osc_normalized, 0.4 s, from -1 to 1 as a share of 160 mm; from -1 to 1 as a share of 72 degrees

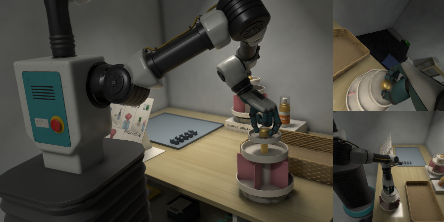R 343 -469 1026, 0 0 -100, -11 -99 0, 30, tips 15 24 124, 24 69 126, 6 70 126, -10 41 65, -21 39 59. Base. Camera -636 -663 1399, 84 47 -28, 46 -88 -9

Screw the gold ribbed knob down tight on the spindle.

[0.010, 0.008, -0.003, 0.000, 0.000, 0.000, 0.49, 0.001, 0.025, 0.000, 0.000, -0.037, 0.000, 0.000, -0.036, 0.000, 0.000, 0.000, 0.000, -0.003, 0.000, 0.006, 0.000, 0.000, 0.000]
